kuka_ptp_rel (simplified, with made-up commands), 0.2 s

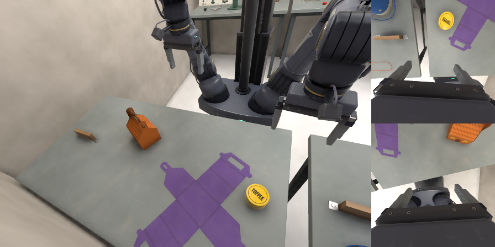R joints -29 13 9 71 -19 109 38, 369 -110 275, 0 0 -100, -6 -100 0, 110. L joints -8 18 -1 65 -20 99 3, 476 271 208, 1 -1 -100, -3 -100 0, 110. Torso joints 286. Base. Camera 825 202 570, -53 -44 -72, -49 86 -16

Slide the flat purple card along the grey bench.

R: PTP_REL {A1 1.36, A2 3.49, A3 -2.68, A4 0.19, A5 -0.18, A6 -4.72, A7 9.12}
R: GRIP(84.0)
L: PTP_REL {A1 1.45, A2 1.34, A3 1.11, A4 1.06, A5 0.57, A6 -4.02, A7 -6.66}
L: GRIP(101.0)
